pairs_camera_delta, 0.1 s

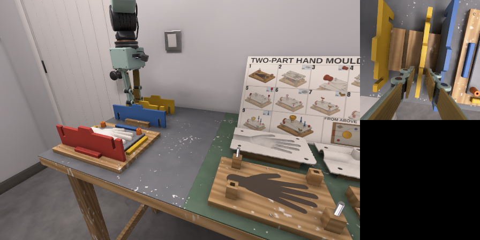R -205 -70 756, 2 91 41, -39 39 -84, 30. Camera 308, -2 -91 -41

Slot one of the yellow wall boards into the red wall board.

position x=+0 y=+0 z=+0 rotation rx=-0.1 ry=+0.1 rz=+0.0 grip=-28
